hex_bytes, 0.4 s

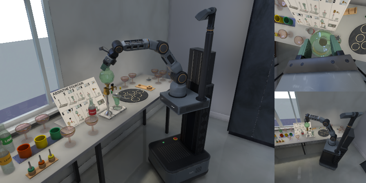R -248 395 1363, -56 81 15, 26 0 97, 54. Base. Camera 811, -1 40 92, 100 2 0

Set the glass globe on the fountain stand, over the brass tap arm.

83480A87B8258077F786A800800800
